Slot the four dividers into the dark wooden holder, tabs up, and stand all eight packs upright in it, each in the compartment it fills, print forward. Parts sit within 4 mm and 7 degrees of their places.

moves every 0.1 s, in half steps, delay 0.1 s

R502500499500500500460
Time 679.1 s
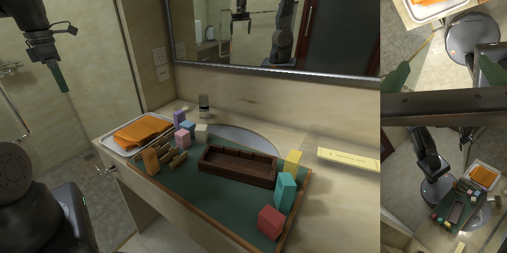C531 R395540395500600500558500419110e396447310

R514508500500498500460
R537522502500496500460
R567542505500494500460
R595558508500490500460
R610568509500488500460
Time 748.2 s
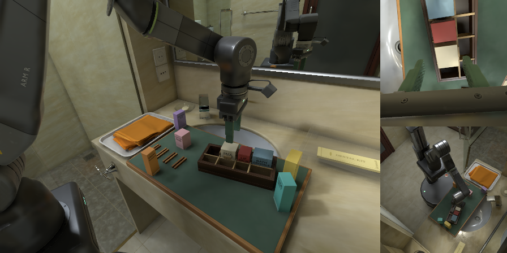C531 R520581370500600500449500414059e449467346

R389506575500520500500
R391506574500518500500
R394504572500518500500
R403504567500518500500
R423506551503514501500
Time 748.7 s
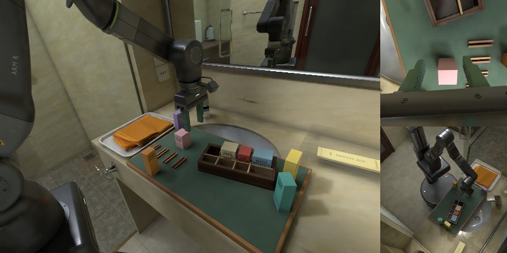C531 R491582391500600499434500425059e433462353

R446508534503510501500
R473516517
R489522505
R499514498
hold
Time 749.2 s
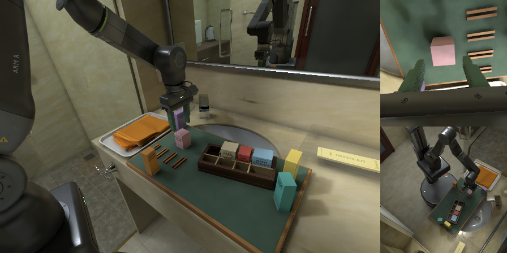C531 R484587396500600500431500428059e431462357

hold
hold
R499514498
R499530498500500500497
R499540498
R499540498
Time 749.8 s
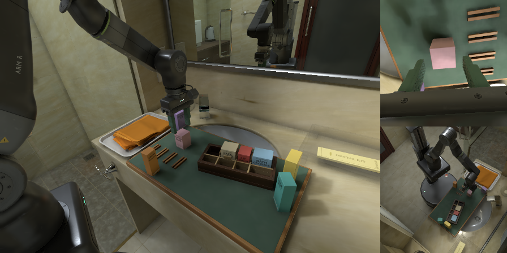C531 R484591396500600500431500428059e433465359

R499534498
R499526498500500500497
R499512498
R499502498500500500497
R499498498
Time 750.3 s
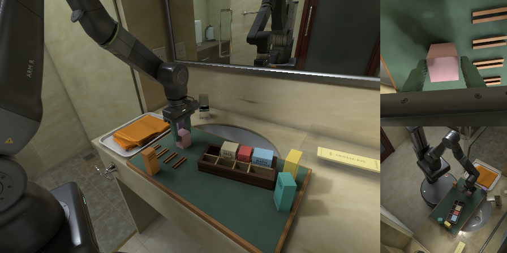C531 R484598396500600500431500428050e436468362

R499498498500500500497
hold
R499498498500500500497
hold
R499500498500500500497
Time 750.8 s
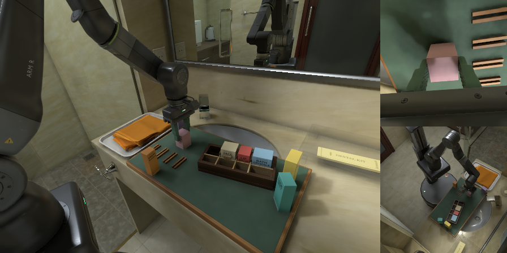C531 R484598396500600500431500428044e436468362

hold
R499500498500500500497
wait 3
R506478494
R516456485500496500500
R540442463502486499500
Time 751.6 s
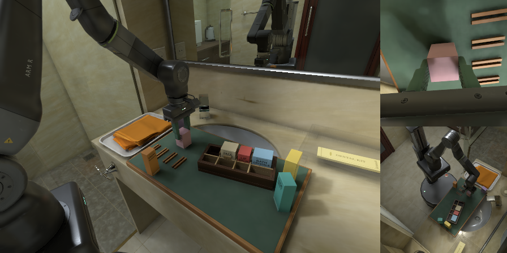C531 R486593394500600499432499427042e435466360

R561438443500478500500
R576440430500476500500
R578448429500474500500
R571458436500476500500
R558468446499480498500
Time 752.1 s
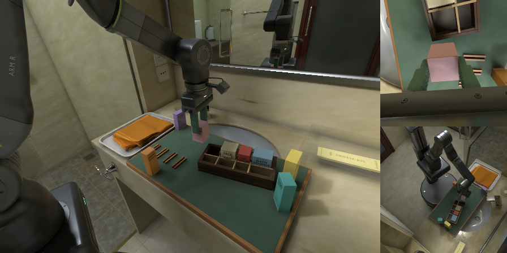C531 R505579377500600500449500414042e439462347

R542484462499486498500
R523498476499492498500
R511502491
hold
R499498498500500500500
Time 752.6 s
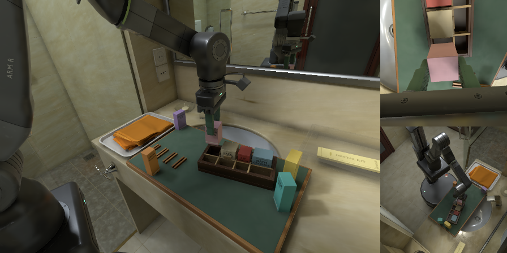C531 R511577371500600500456500410042e442463345

hold
hold
R498520501
R498540501
R497546499
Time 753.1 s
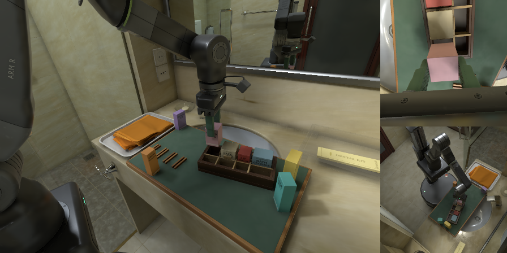C531 R511582371500600500456500410042e444464346

R497540499
R497538499
R499538498
R499536498
R499530498
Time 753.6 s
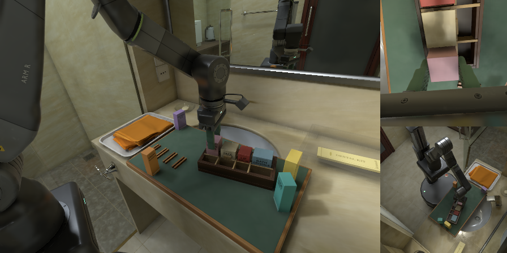C531 R511593371500600500456500410042e449469350

R497516499
hold
hold
R497500499500500500510
hold
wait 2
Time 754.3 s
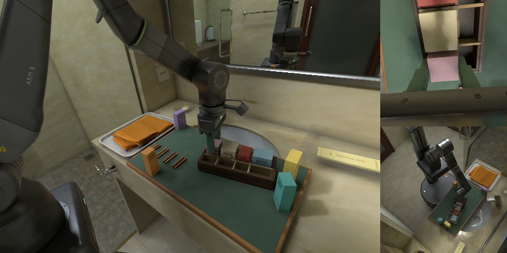C531 R511595371500600500456500410043e450470350

hold
hold
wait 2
R499476498
R499454498
R494444499
